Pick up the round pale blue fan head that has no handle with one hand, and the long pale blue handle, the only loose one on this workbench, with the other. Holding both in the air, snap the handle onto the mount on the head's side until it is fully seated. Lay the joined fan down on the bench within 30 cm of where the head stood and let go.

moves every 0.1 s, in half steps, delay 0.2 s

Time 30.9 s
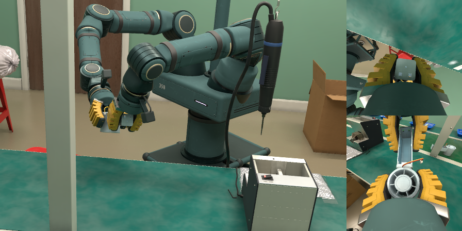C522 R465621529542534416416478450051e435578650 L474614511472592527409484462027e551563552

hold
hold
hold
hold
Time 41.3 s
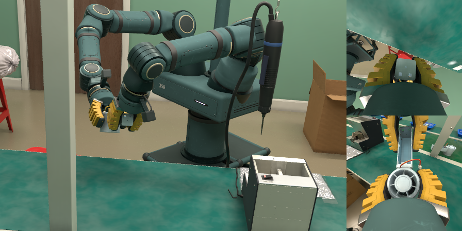C522 R464621530542534416416478450051e435578650 L474614511472592526410484461027e552563552

L501498498
L503498495
L503498495
L503498495
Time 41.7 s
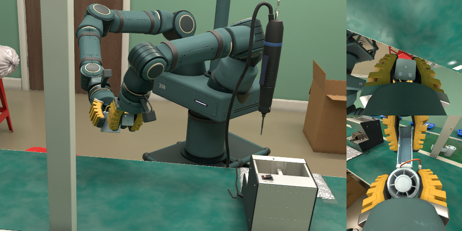C522 R465620529542534416416478450051e436577650 L474613510472592527409484461027e551563552

L503498495
L503496495
hold
hold
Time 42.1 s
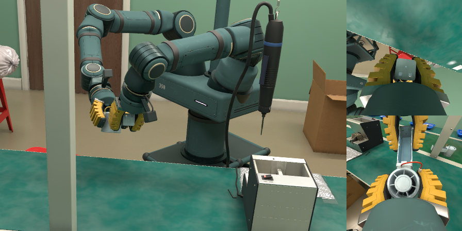C522 R465620528542534416416478450051e436577649 L475613509472592527409484461027e551563552

hold
hold
L500500498
L502498493
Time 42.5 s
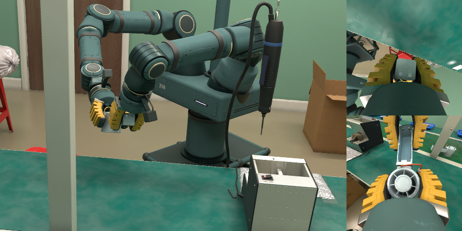C522 R465620528542534416416478450051e436577649 L475612509472592527409484461027e551563552

L506492490
L507478488
L506466490498500500500
L501456504
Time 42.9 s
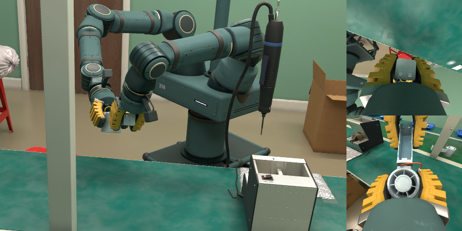C522 R465620528542534416416478450051e436577649 L475612507472592527409484461027e550564552

L496452517
L490468525
L488488526
L491512515
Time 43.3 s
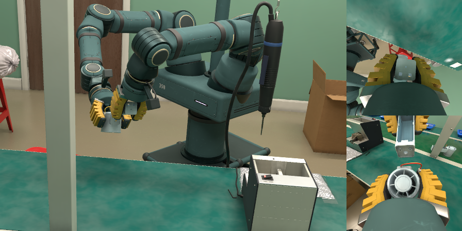C522 R465620528542534416416478450051e436577649 L476603508472592527409484461027e550560553

L496524501
L498532490
L499534486
L501534485
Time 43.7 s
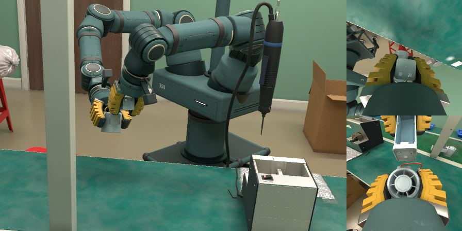C522 R465620528542534416416478450051e436577649 L474604511472592527409484462027e551559554

L502530485
L506524490500498502500
L507518496502498501500
L509510502502498501500
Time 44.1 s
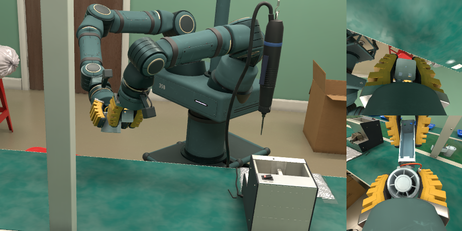C522 R465620528542534416416478450051e436577649 L474611508472592527409484461027e549563553

L507504502502498501500
L504500501502498501500
hold
hold
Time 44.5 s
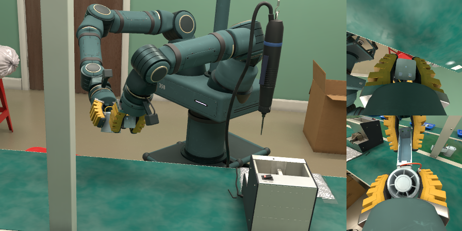C522 R465620528542534416416478450051e436577649 L475613508471591528410483460027e552564552

hold
hold
L501502504500498502500
L502504508503496503500
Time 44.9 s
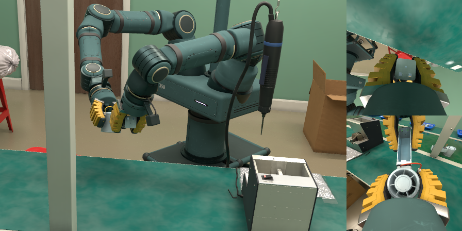C522 R465620528542534416416478450051e436577649 L476613508470591528410483459027e552564552

L502504508503498503500
L498502507
L495500505
L495498503
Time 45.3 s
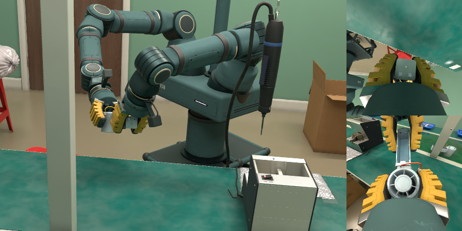C522 R465620528542534416416478450051e436577649 L476614509468590529411482457027e554564551

L495496503
L495496503
L495496503
L495496503498502499500
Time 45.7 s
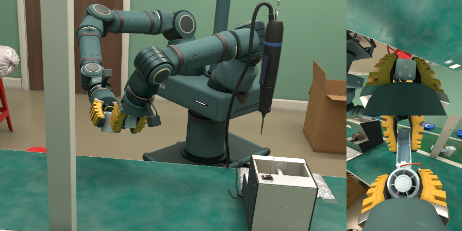C522 R465620528542533416416478450051e436577649 L475614509468590529411482457027e554564551

L495496503497504497500
L495496503497504497500
L495498503497504497500
L497500505
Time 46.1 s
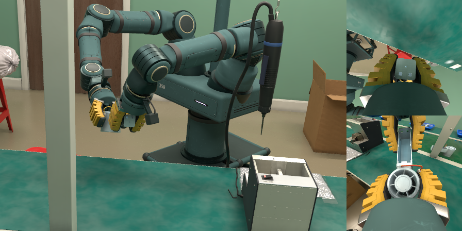C522 R465620528542533415416478450051e436577650 L475613509470591528410483459027e553563552

L497502505500502498500
L499504506
hold
hold
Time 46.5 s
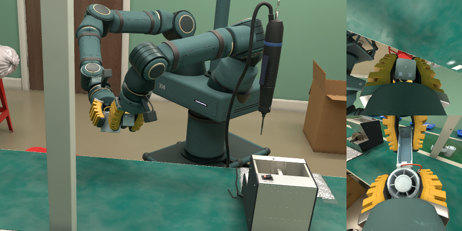C522 R465620529542534416416478450051e436577650 L474613510472592526410483461027e552563552

hold
L496504507
L494504510
L493506514
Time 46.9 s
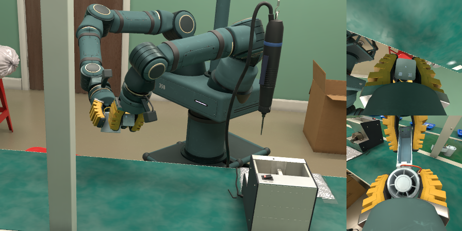C522 R465620529542534416416478450051e436577650 L474613510472592526410484461027e552563552

L492508516
L490508519
L490508519
L490508517
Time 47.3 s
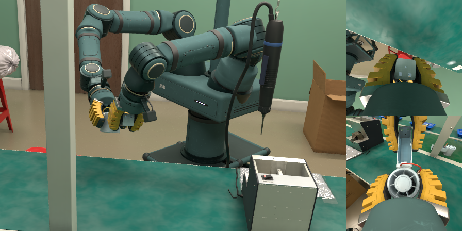C522 R464621529542534416416478450051e436578650 L474613511471592526410483460027e552562552

hold
hold
hold
L495506512
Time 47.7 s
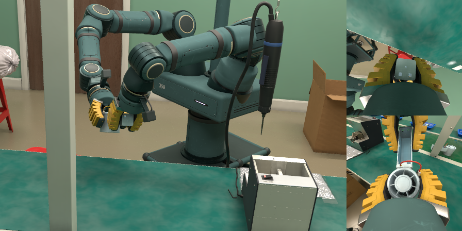C522 R464621530542534416416478449051e435578651 L474614511472592526410483460027e552562552

L498504509
L499502504
L500500500
L501500498
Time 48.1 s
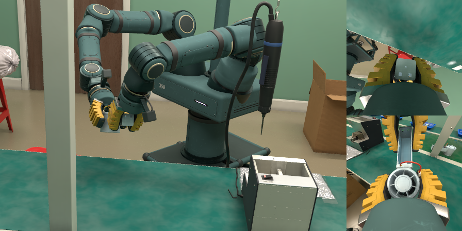C522 R465621529542534416417478449051e436577650 L474613511472592526410483460027e552562552

L501500498
L501498498
L502498500
L502500500
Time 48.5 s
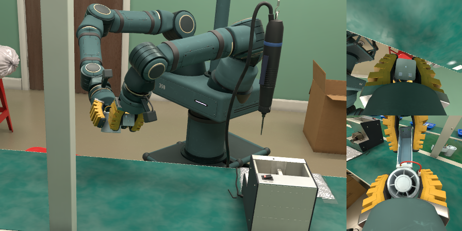C522 R465620528542534416416478450051e436577649 L475613510472592527409484461027e552563552

hold
hold
hold
L501500498
hold
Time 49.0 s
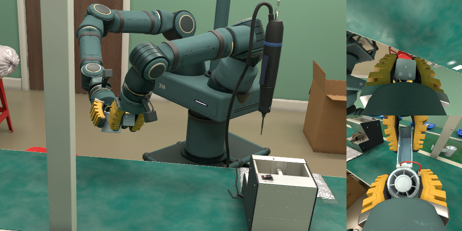C522 R465620528542534416416478450051e436577649 L475613509472592527409484461027e552563552

L503498497
L503498497
L503498495
hold
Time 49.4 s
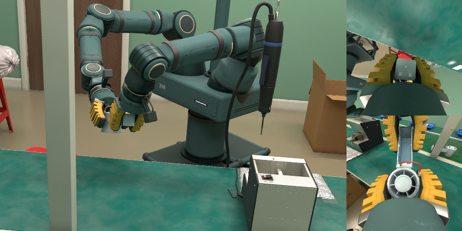C522 R465620528542534416416478450051e437577649 L475613509472592527409484461027e552563552

hold
hold
hold
hold
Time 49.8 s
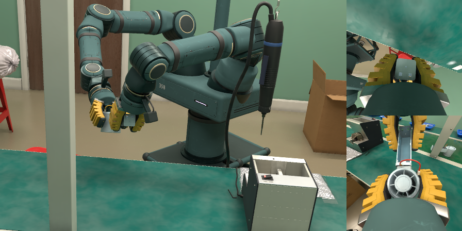C522 R465620528542534416416478450051e436577649 L475613509472592527409484461027e551563552

L501498498
L503496497
L501498498
hold
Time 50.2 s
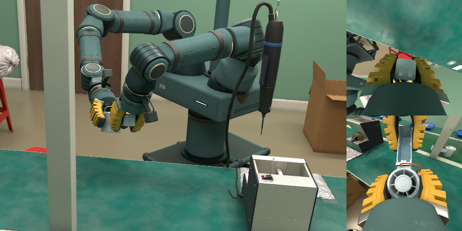C522 R465620528542534416416478450051e436577649 L475613508472592527409484461027e551563552

hold
hold
L503496495
L504494493
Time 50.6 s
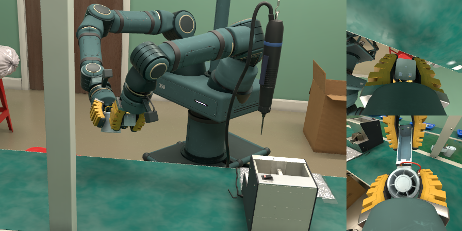C522 R465620528542534416416478450051e436577649 L475612508472592527409484461027e551563552

L506492490498498500500
L507490488
L507490488
L506492490
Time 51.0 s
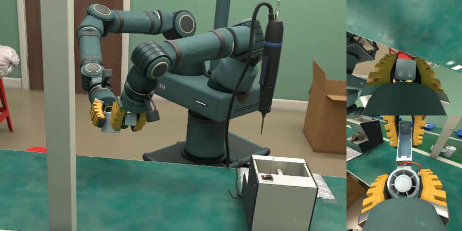C522 R465620528542534416416478450051e436577649 L476611507472592526410483461027e551563552

hold
hold
hold
L498484507
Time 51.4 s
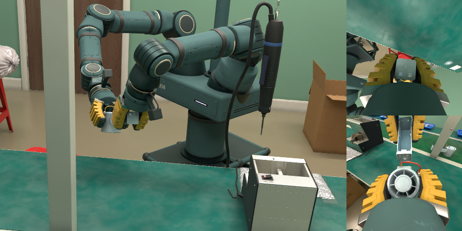C522 R465620528542534416416478450051e436577649 L477610505472592526410483461027e551563552

L496466516
L492450527500502500500
L490450533
L485466539
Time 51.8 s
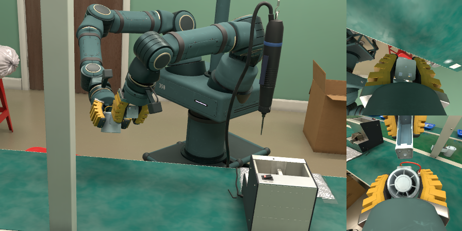C522 R465620528542534416416478450051e436577649 L477605507472592526410483461027e551561553

L482486544
L484506535
L488516519
L496518501
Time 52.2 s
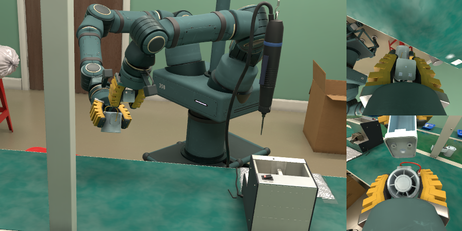C522 R465620528542534416416478450051e436577649 L473599515472592526409483461027e553555555

L503514489
L509506479
L512502472
L511504469
